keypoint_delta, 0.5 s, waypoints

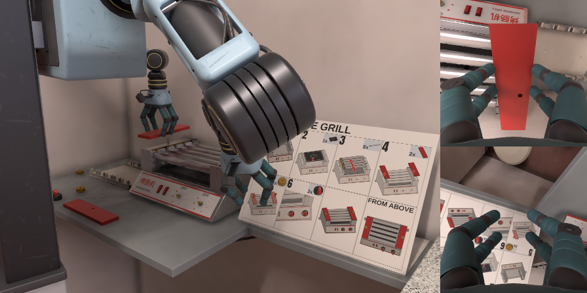R 68 303 789, 28 89 37, -92 13 38, 36, tips 19 -26 131, 19 26 131, -19 26 131, -19 -26 131. L -198 253 1234, -1 100 1, -84 -2 55, 46, tips 18 30 130, 19 -32 131, -19 -31 131, -19 31 131. Base. Camera 445, 0 24 97, 100 1 0

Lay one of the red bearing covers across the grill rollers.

R500500499504499499495500503t500500500i500500500m500500500r500500500 L507514512521502493488499499t500480495i500530490m500530490r500471490 B500500500
